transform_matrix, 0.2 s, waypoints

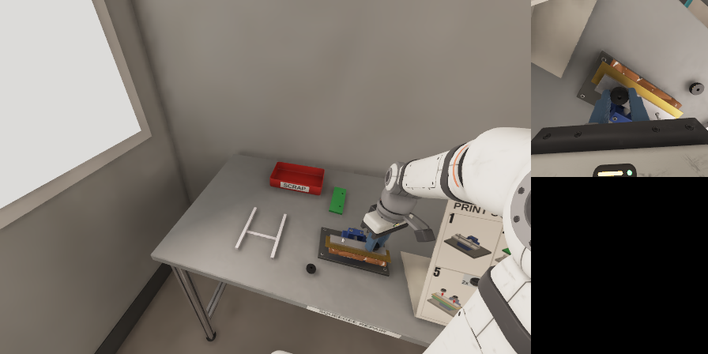R 424 -41 89, 0 0 -100, -57 82 0, 26. Camera 8 170 590, 78 18 -60, 23 -97 0
matrix: -0.822 -0.570 -0.004 0.424 -0.570 0.822 0.001 -0.041 0.003 0.003 -1.000 0.089; gripper: 0.026

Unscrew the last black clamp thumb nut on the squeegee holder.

matrix: -0.426 -0.905 -0.007 0.424 -0.905 0.426 0.003 -0.041 0.000 0.008 -1.000 0.089; gripper: 0.020
